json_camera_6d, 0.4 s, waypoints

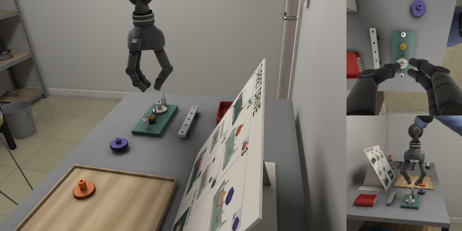R -67 -97 886, 7 88 47, -94 -9 32, 17, tips 0 -20 175, 15 20 177, -15 19 177. Base. Camera 1282, -8 -87 -48
{"arm": {"position": [-0.067, -0.097, 0.886], "rotation": [-0.321, 0.470, -0.822, -0.944, -0.091, 0.317], "gripper": 0.017, "thumb": [0.000, -0.020, 0.175], "index": [0.015, 0.020, 0.177], "middle": [-0.015, 0.019, 0.177]}, "base": [0.000, 0.000, 0.000]}

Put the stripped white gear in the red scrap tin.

{"arm": {"position": [-0.050, -0.093, 0.917], "rotation": [-0.322, 0.474, -0.819, -0.943, -0.085, 0.321], "gripper": 0.021, "thumb": [0.000, -0.023, 0.176], "index": [0.015, 0.021, 0.178], "middle": [-0.015, 0.021, 0.178]}, "base": [0.000, 0.000, 0.001]}
